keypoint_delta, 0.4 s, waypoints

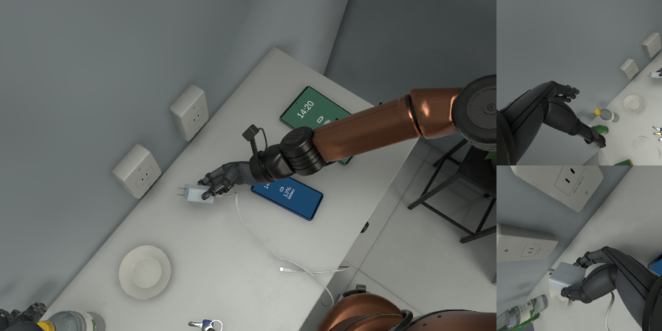R -80 757 240, -81 6 -58, -29 82 50, 38, tips 12 10 105, 20 61 106, 6 61 106, -9 36 47. L -143 369 -25, 0 100 0, 81 0 -59, 81, tips 13 10 103, 18 -89 104, 3 -89 105, -11 -90 102. Camera 865, 1 93 36, 100 -1 0

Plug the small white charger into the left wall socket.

R498492476467491551487477522t504540486i498478493m499479492r500500500 L500500500
